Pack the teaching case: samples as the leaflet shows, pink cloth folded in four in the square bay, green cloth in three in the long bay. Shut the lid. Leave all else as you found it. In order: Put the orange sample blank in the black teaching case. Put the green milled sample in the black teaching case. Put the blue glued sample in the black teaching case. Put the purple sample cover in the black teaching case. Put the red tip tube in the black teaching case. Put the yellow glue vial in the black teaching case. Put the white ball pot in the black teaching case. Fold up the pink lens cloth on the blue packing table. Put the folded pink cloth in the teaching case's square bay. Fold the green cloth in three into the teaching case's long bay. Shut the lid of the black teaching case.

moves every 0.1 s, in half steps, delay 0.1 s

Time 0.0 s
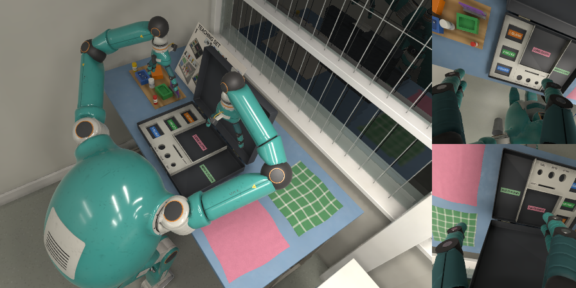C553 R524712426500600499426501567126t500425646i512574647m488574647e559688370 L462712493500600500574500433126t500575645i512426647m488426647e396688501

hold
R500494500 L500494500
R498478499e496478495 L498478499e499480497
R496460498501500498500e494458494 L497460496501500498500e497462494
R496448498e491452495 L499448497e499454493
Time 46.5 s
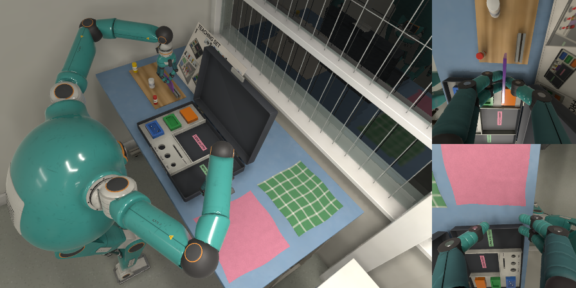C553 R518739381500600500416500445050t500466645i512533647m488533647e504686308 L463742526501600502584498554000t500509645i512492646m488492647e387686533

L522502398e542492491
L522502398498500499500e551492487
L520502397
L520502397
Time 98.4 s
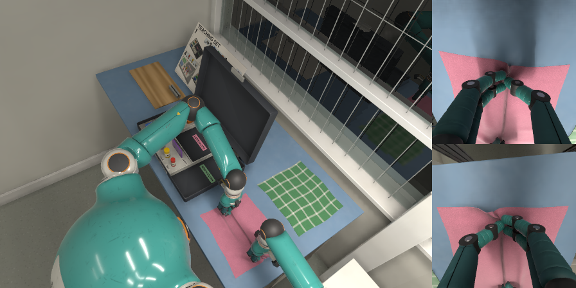C553 R558779338499600499415499448000t500492646i512503647m488505647e583710269 L532778381499600499585502552000t500508645i512496647m488497647e494698442

hold
R501498498 L499498502
R501482498 L499480502
R501470498 L499470502
R499472497 L499472502
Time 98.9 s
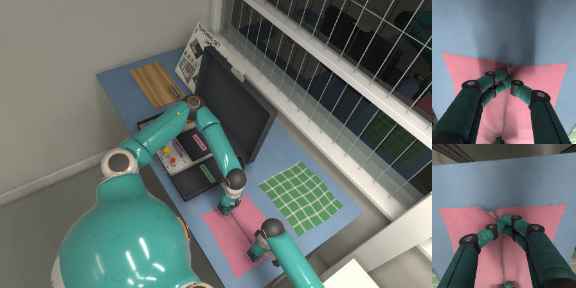C553 R558777338498600499415498448000t500492646i512502647m488504647e583709269 L532777381498600499585502552000t500508645i512496647m488497647e493697442

R500482500 L498482499
hold
hold
hold
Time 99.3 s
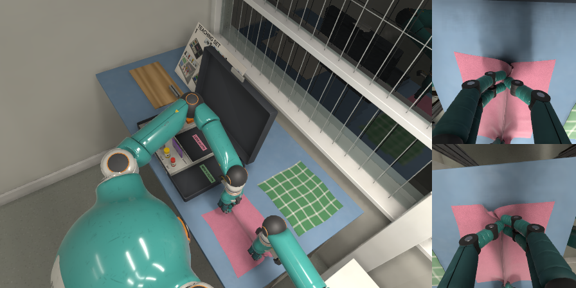C553 R558773338498600499415498448000t500492646i512502647m488504647e583707269 L532772381498600499585502552000t500508645i512496647m488497647e493694442

hold
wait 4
R493476492 L494476494
R484450487 L486450488
R480432482 L480432482
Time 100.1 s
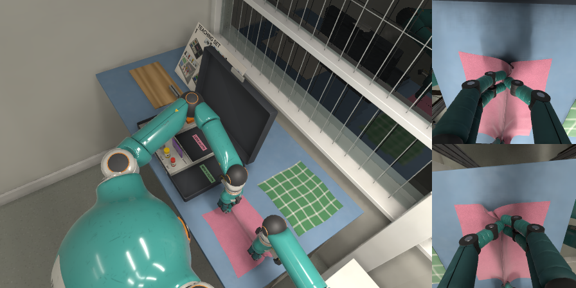C553 R557769337498600499415498448000t500492646i512502647m488504647e583706268 L531769380498600499585502552000t500508645i512496647m488497647e493693442

R477426480 L478426479
R477426480 L479426479e490450492
R480432482 L480432482
R484442487 L484440487
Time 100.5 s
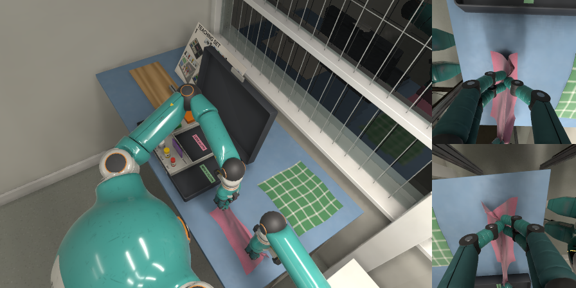C553 R552751333499600499415499448000t500492646i512502647m488504647e581695264 L525751375499600499585501552000t500508645i512496647m488498647e490681441

R489456491 L489454491499500502500
R498468499 L498468499
R506484506499500502500 L507486504
R518508510498500504500 L517508511498500504500
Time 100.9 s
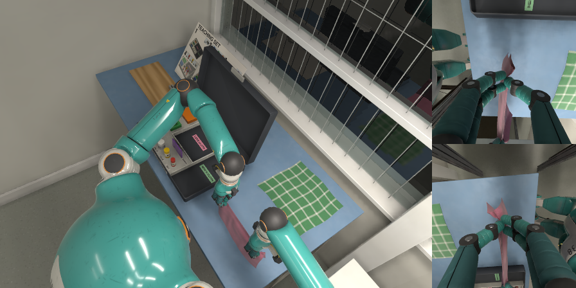C553 R550744332499600499415498448000t500492646i512502647m488504647e580692264 L524744375498600499585502552000t500508645i512496647m488498647e489678440

R525526514497500505500 L524526515497500505500
R531532519495500509500 L531532519495500509500
R538530523493500512500 L535530524493500512500
R545530527491500511500e509518525 L544530529493500512500
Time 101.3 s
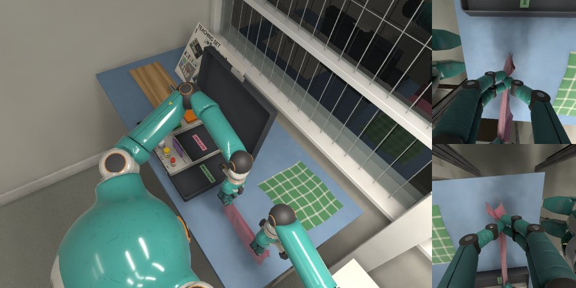C553 R557750336491599495415490448000t500492646i512502647m488504647e582697267 L531749379491599495585510552000t500508645i512496647m488498647e491684441

R552528531491500511500 L551530532493500512500e515530497
R553530532493500512500 L551532532492500514500
R550536530493500512500 L549536532493500512500
R547542526491500511500 L545542530491500511500
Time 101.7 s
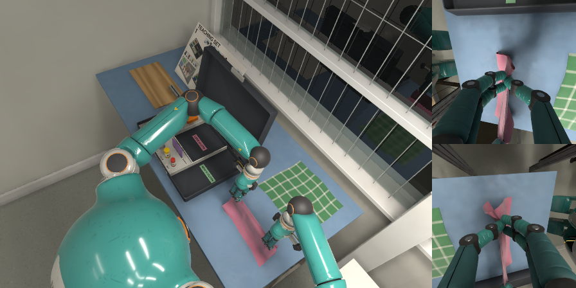C553 R568757343481598489417478449000t500492646i512502647m488504647e583702275 L542757385481598489583522551000t500508645i512496647m488498647e495691439

R543542526493500512500 L542542528491500511500
R538540523493500512500 L537540525493500512500
R535538519491500511500 L533538523493500512500
R532536517491500511500 L530536521493500512500
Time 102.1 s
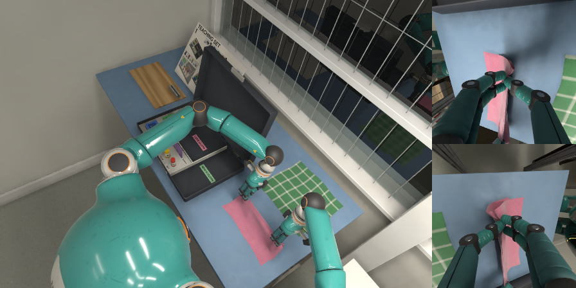C553 R576766348472594483420467451000t500492646i512502647m488504647e584708284 L551765390472594482581533549000t500508645i512496647m488498647e501700435

R530534516493500512500 L526536519493500512500
R528534515494500511500 L527536517494500511500
R528534515494500506500 L527536517495500509500
R525530514 L521528516
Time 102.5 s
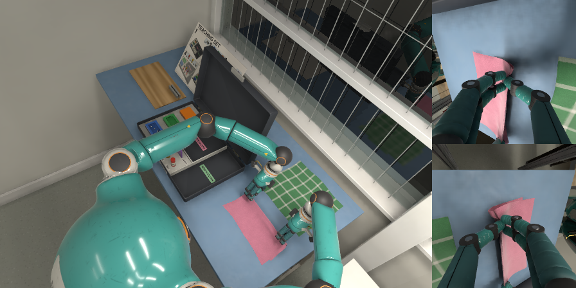C553 R582773352464591478423458453000t500493646i512502647m488504647e583714293 L557773394464590477577543547000t500508645i512496647m488498647e507708428

R518522508 L514520512502500501500
R510512503 L508512507
hold
R501500498500500500500
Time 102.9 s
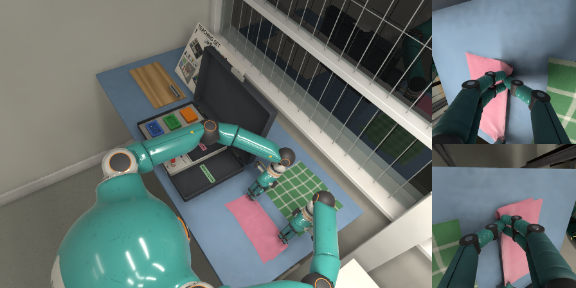C553 R585776353464590478423457453000t500493646i512502647m488504647e583715296 L559776395463590477577543547000t500508645i512496647m488498647e508710425

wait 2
Ri500487493m500485493 Lt500482491m500513493
Rt500512493i500494496m500492495 Lt500489494i500507496m500506496
Rt500498497i500507499m500505498 Lt500503498i500494499m500493499
Rt500488499i500516500m500514499 Lt500512500i500485500m500484500
Rt500485500i500517500m500516500 Lt500514501i500484501m500483501
Li500488501m500486501
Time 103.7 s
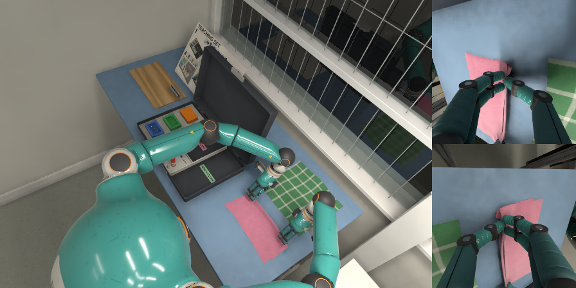C553 R585777353464590478423457453007t500487645i512511646m488511646e583715296 L559776396463590478577543547009t500514645i512488646m488489646e508710425

Rt500495501m500506501 Lt500505500m500494500
Rt500499500i500502500 Lt500501500i500499500
R500496500 L500496500
R500476500e503480499 L500476500
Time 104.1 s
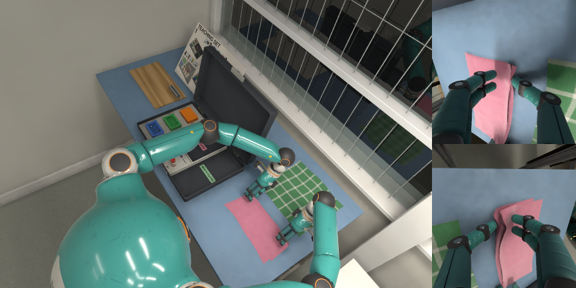C553 R585776353464590478423457453025t500479646i512520646m488521647e583715296 L559776396463590478577543547025t500522645i512480647m488480646e508710425

R499454502t500495500i500504501m500504500 L501456498t500504500i500495500m500495500
R504444505501500498500t500493500i500507500m500506499 L501448494t500510500i500490500m500490500
R515448510503500495500 L501450489499504497500
R534460526508500486500i500504500m500504500 L501466487498516495500
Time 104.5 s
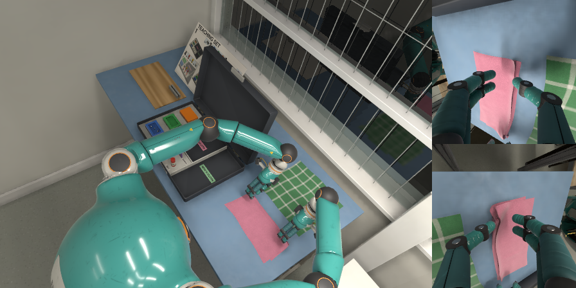C553 R586767354465591478422459452033t500474645i512524646m488524646e583709296 L559767395464591478578542547036t500527645i512474647m488474646e508704426

R551474540514502475500 L500482484499528493500
R564480549516502470500 L499492481498534492500
R570482552519502469500 L500492479496534491500
R563486548518500471500e496480520 L501492478497534489500
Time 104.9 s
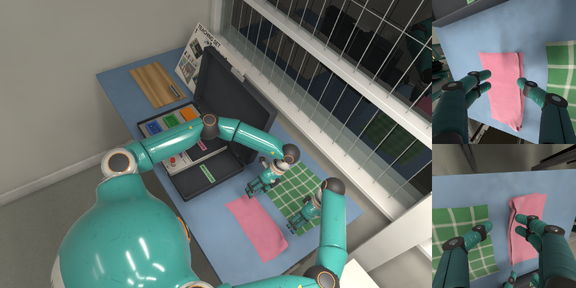C553 R598761363482598489416478450038t500472645i512527646m488527647e582705301 L559763391465592484588538528044t500531645i512470647m488470646e509702425

R556488540514500474500 L501494478499536490500
R537492527511502481500 L500494475499534490500
R521498516506502489500 L500496475497534489500
R510498508503500495500 L499494477497534489500
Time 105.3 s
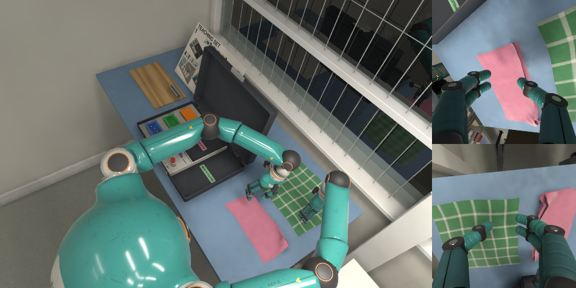C553 R609759371497600498414497450038t500472645i512527646m488527647e582703303 L559761386470595491595531503044t500531645i512470647m488470646e509700424

L499494477499534490500
L500494475499536490500
L500496475497536489500
R500500500 L499496477496534491500
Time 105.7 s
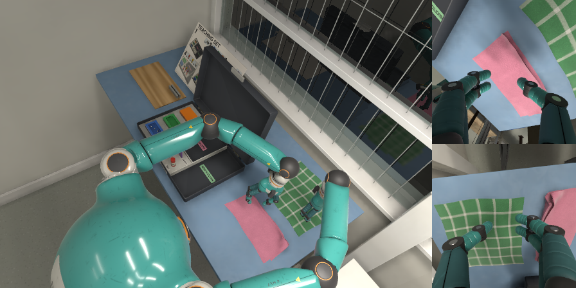C553 R609759372499600499414499449038t500472645i512527646m488527647e582703303 L559760381476597497594523476044t500531645i512470647m488470646e509698423

L500494479499534490500
L499494477499534490500
L499494477497534489500
L499494477497534489500
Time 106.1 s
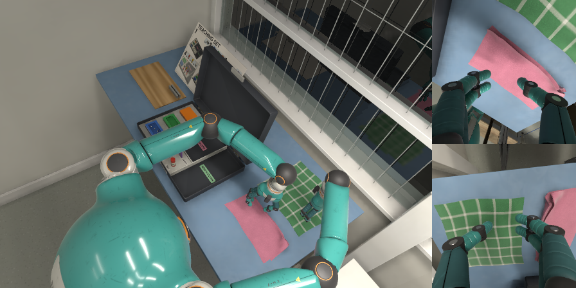C553 R609759372499600499414499449038t500472645i512527646m488527647e582703303 L559759376483599501586515452044t500531645i512470647m488470646e510697422

L501494478499534490500
L499496477499534490500
L499496477496534491500
L500494479496534491500
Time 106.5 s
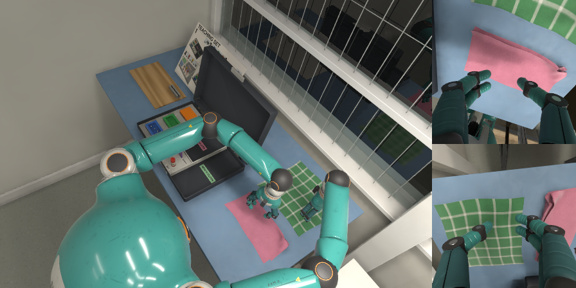C553 R609759372499600499414499449038t500472645i512527646m488527647e582703303 L559758371492600502572508431044t500531645i512470647m488470646e510696422

L500494479499532490500
L498496483499526493500
L498498487498518495500
L499500493499510497500
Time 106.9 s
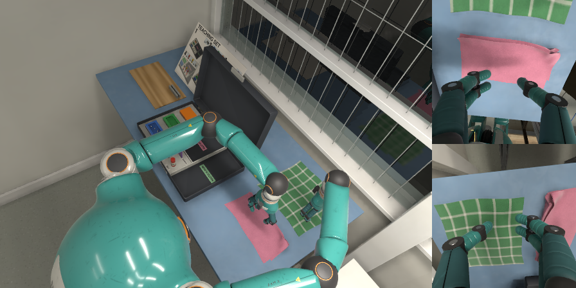C553 R609759372499600499414499449038t500472645i512527646m488527647e582703303 L559757367499600502555502416044t500531645i512470647m488470646e510696422

L501500498
hold
hold
hold
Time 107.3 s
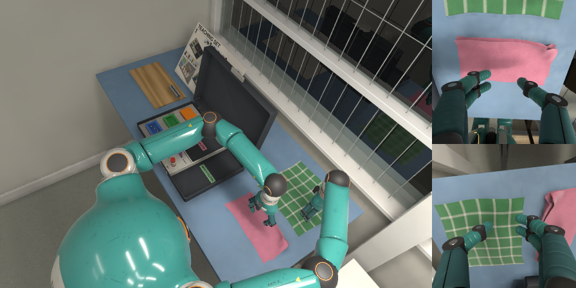C553 R609759372499600499414499449038t500472645i512527646m488527647e582703303 L559757366499600502552502415044t500531645i512470647m488470646e510696422

L504520502498502499500
L507544504
L506558506500504500500
L507560504500504500500e503526499
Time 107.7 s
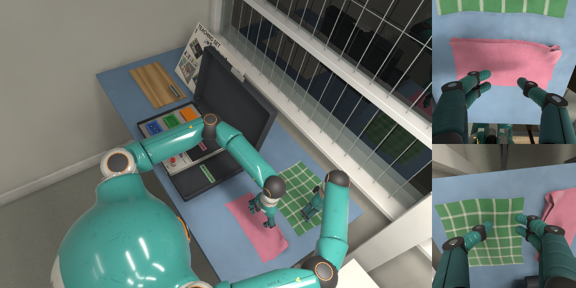C553 R609759372499600499414499449038t500472645i512527646m488527647e582703303 L560765367500600501551501414044t500531645i512470647m488470646e510700422

L505554503
L502546501
L502536501
L500528500
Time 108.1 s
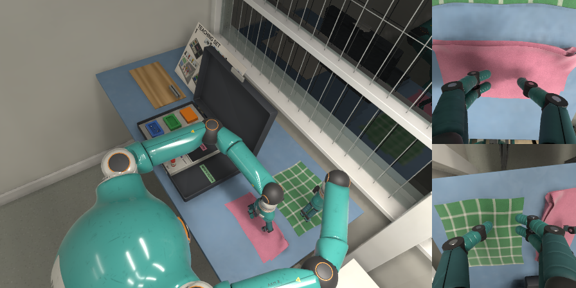C553 R609759372499600499414499449038t500472645i512527646m488527647e582703303 L561775367500600501550501413044t500531645i512470647m488470646e511705421

L500514500
hold
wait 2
L500502500
hold
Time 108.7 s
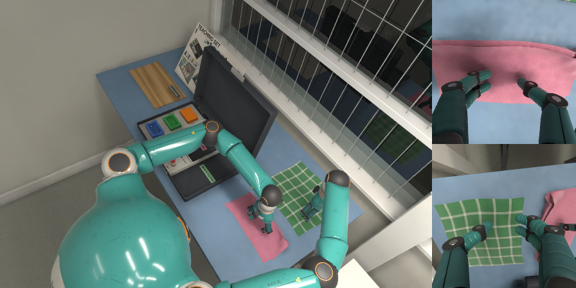C553 R609759372499600499414499449038t500472645i512527646m488527647e582703303 L561777367500600501550501414044t500531645i512470647m488470646e511707421

L500504500
hold
L500502500
L500504500
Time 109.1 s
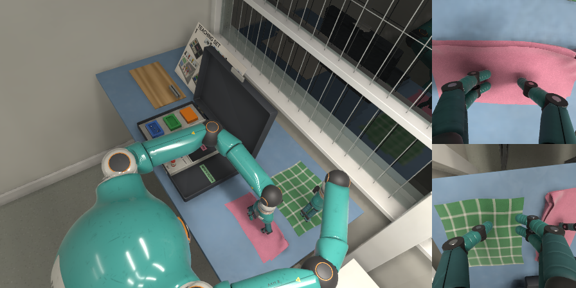C553 R609759372499600499414499449038t500472645i512527646m488527647e582703303 L561778367500600501550501414044t500531645i512470647m488470646e511707421

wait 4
L500502500
L500504500
hold
L500504500
L500506500
hold
hold
L499506502499500502500t500496500i500505499m500505500
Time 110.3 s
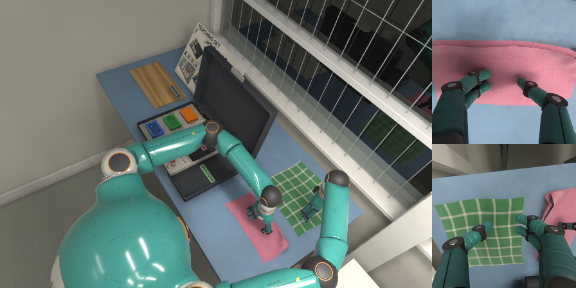C553 R609759372499600499414499449038t500472645i512527646m488527647e582703303 L561779367500600501550501413044t500531645i512470647m488470646e511707421

Li500505500
L498504499t500496500i500505500
Lt500496500i500504500m500504500
Lt500496500i500505500m500504500
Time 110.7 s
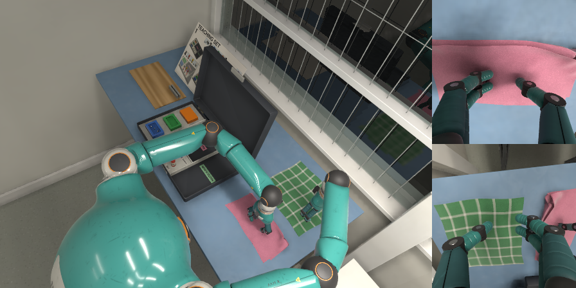C553 R609759372499600499414499449038t500472645i512527646m488527647e582703303 L561779367500600500550500413036t500527645i512475646m488474646e511707421

L499506502t500496500i500505500m500504500
Lt500496500i500505500m500504500
Lt500496500i500505500m500504500
L500504500t500496500i500505500m500504500
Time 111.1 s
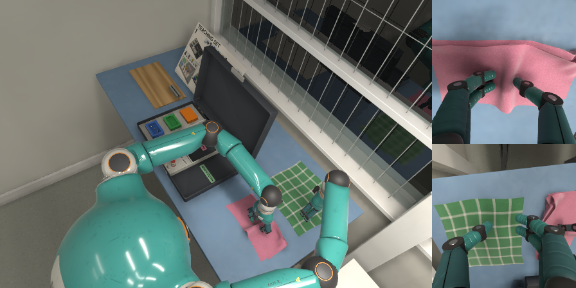C553 R609759372499600499414499449038t500472645i512527646m488527647e582703303 L561779367500600500550500413027t500523645i512480646m488479646e511707422

Lt500496500i500504500m500504500
Li500504500m500504500
L499506502t500497500i500504500m500504500
Lt500497500i500504500m500504500
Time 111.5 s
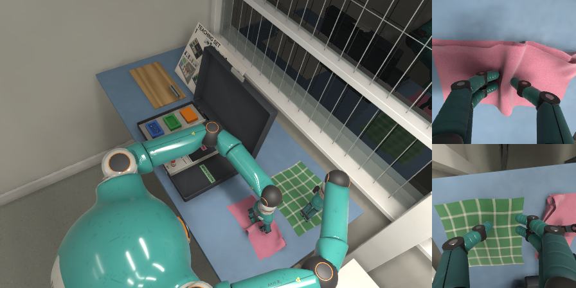C553 R609759372499600499414499449038t500472645i512527646m488527647e582703303 L561779367500600500550500413018t500519645i512484646m488483646e511708422

Lt500497501i500504501m500504501
Lt500497501i500504501m500504501
Lt500497500i500505500m500504500
L500506500t500495500i500506500m500505500
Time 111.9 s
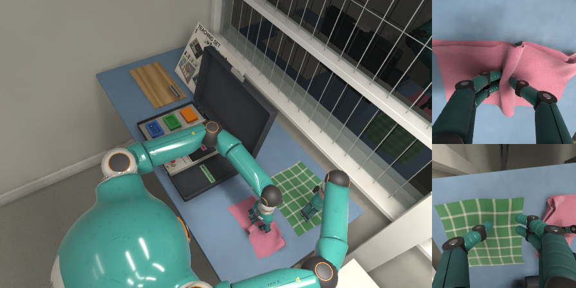C553 R609759372499600499414499449038t500472645i512527646m488527647e582703303 L561778367500600500550500413012t500516645i512488647m488487647e511707422

Lt500495500i500506500m500505500
L500504500i500505500m500505500
Lt500496500i500505500m500505500
Lt500495500i500506500m500505500
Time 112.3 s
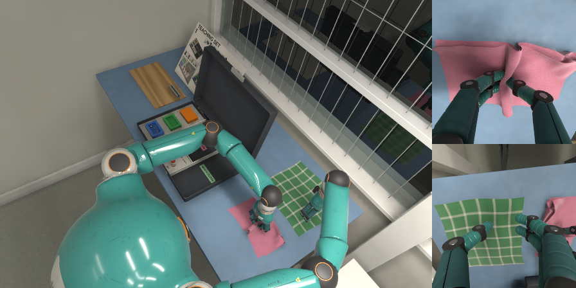C553 R609759372499600499414499449038t500472645i512527646m488527647e582703303 L561778367500600500550501413002t500512645i512494647m488492647e511707421

Lm500505500
Lt500499500m500506500
Lt500495498i500505498m500504498
Lt500488495i500510495m500509496
Lt500481491i500515492m500513493
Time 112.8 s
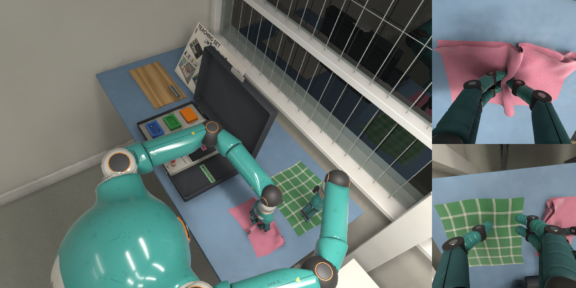C553 R609759372499600499414499449038t500472645i512527646m488527647e582703303 L561778367500600500550500413000t500511647i512496648m488495647e511707421

Lt500479490i500516492m500514493
Lt500480490
hold
hold
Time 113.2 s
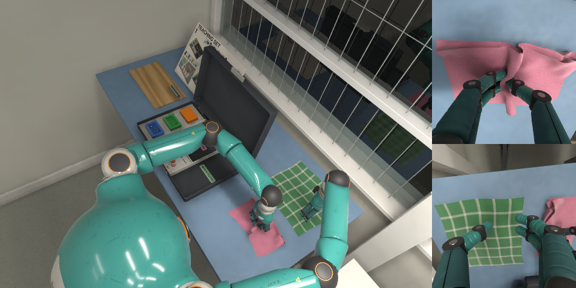C553 R609759372499600499414499449038t500472645i512527646m488527647e582703303 L561778367500600500550500413000t500510646i512496648m488496647e511707421

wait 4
L500486500
L499472502
L499470502
L500478500
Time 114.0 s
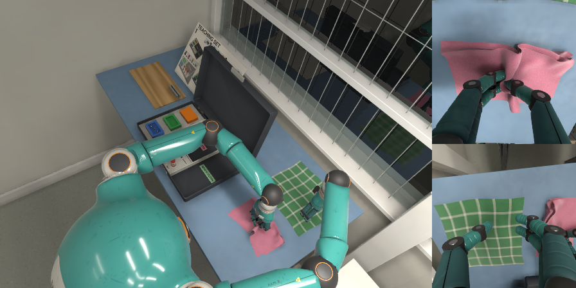C553 R609759372499600499414499449038t500472645i512527646m488527647e582703303 L561775367499600501550501413000t500508645i512496648m488497646e510705422

L500488500
hold
hold
hold
L501474498
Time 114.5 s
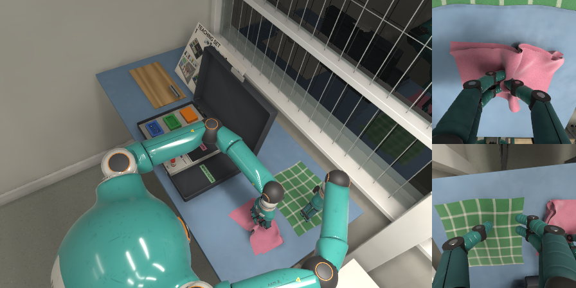C553 R609759372499600499414499449038t500472645i512527646m488527647e582703303 L561772367499600500550501413000t500508645i512496648m488497646e510704422

L501446498
L501426498
L498418499
L500412500
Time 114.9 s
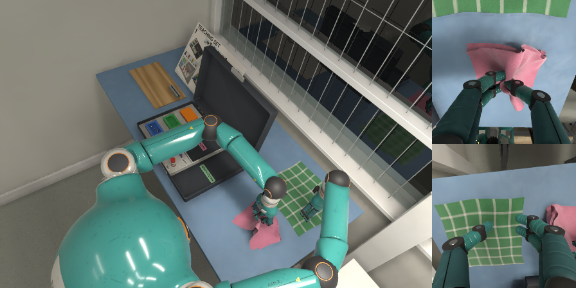C553 R609759372499600499414499449038t500472645i512527646m488527647e582703303 L561762367499600501550501413000t500508645i512496648m488497646e510699422

L499414502
L494416511
L486424526
L468446553500498500500
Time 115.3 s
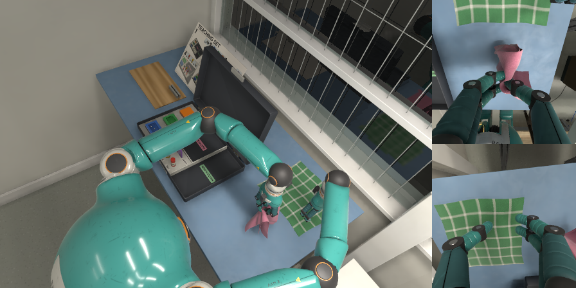C553 R609759372499600499414499449038t500472645i512527646m488527647e582703303 L560743368500600501550501413000t500508645i512496648m488497646e508689422

L454468575
L449486588500498500500
L447496592
L444502593501498503500e428500568
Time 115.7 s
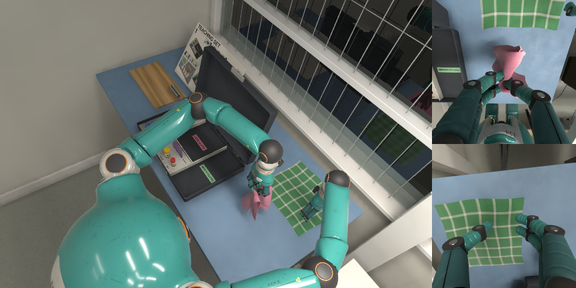C553 R609759372499600499414499449038t500472645i512527646m488527647e582703303 L550734386501600501551500414000t500508645i512496648m488497646e493685439

L444502593501496503500e422498562
L446502594e418502558
L446502594500498500500
L445502591
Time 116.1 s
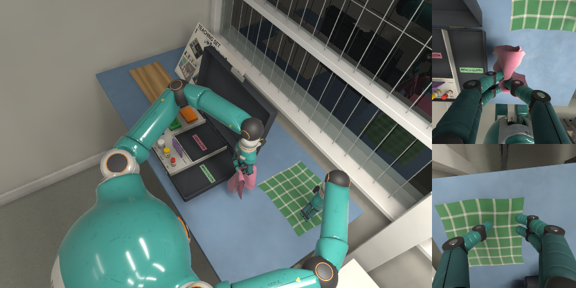C553 R609759372499600499414499449038t500472645i512527646m488527647e582703303 L538735407500600501553501415000t500508645i512496648m488497646e475686452

L445502591502498501500
L444504593
L443504592
L443506592
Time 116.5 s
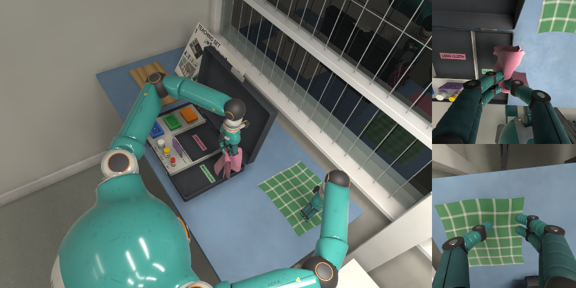C553 R609759372499600499414499449038t500472645i512527646m488527647e582703303 L525736427500600501554501416000t500508645i512496648m488497646e455687459

L442506589e416498511
L442506589e420492504
L445506584
L465504551
